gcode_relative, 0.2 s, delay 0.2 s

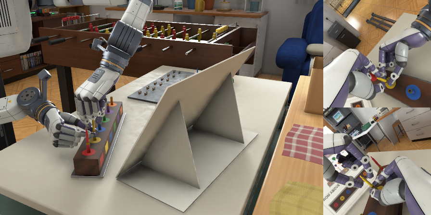R 510 34 72, 77 57 -27, 60 -80 0, 0, tips 16 37 124, 16 55 126, 7 45 63, -11 43 56, -22 42 51. L 518 39 108, 0 1 -100, 10 99 1, 4, tips 15 -33 124, 16 -61 126, 6 -43 74, -10 -40 66, -22 -39 59. Base. Camera 1098 -397 448, -58 71 -40, 78 63 0

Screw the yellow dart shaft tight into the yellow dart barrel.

T1 M100 (thumb) -1.7 -0.3 0.0
T2 G91 G1 X-0.6 Y0.1 Z0.6 A-0.3 B-0.3 C7.5 S3.7
